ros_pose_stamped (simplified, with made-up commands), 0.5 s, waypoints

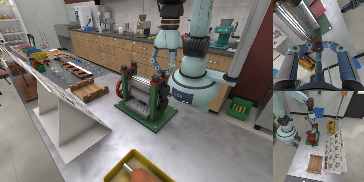R 340 36 228, -1 0 -100, -42 91 0, 23, tips 0 -19 146, 18 9 147, -17 10 147. Base. Camera 751 278 424, -61 -59 -52, -69 72 -1
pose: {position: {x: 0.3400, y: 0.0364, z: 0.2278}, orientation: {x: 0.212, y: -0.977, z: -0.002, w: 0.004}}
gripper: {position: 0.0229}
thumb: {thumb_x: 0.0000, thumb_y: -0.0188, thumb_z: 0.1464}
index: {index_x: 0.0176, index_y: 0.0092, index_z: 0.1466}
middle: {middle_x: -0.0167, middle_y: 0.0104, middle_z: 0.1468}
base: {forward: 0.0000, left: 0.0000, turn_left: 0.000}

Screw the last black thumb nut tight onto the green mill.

pose: {position: {x: 0.3400, y: 0.0359, z: 0.2288}, orientation: {x: -0.374, y: -0.928, z: 0.001, w: 0.002}}
gripper: {position: 0.0076}
thumb: {thumb_x: 0.0000, thumb_y: -0.0078, thumb_z: 0.1414}
index: {index_x: 0.0025, index_y: 0.0024, index_z: 0.1396}
middle: {middle_x: -0.0028, middle_y: 0.0023, middle_z: 0.1388}
base: {forward: 0.0000, left: -0.0001, turn_left: 0.000}
